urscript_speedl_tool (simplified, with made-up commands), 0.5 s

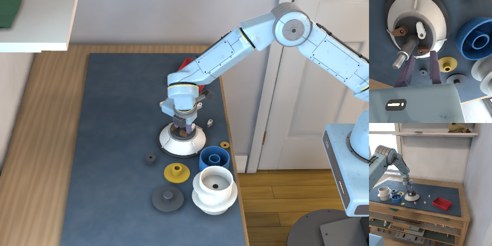R 48 1057 1087, 10 98 14, 82 0 -57, 33. Base. Camera 1158, 3 69 72, 100 -4 0

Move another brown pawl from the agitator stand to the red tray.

speedl(in_tool([-0.004, -0.001, 0.018, 0.00, 0.00, 0.02]), a=5)
rq_move(139)
set_base([0.000, 0.000, 0.000])
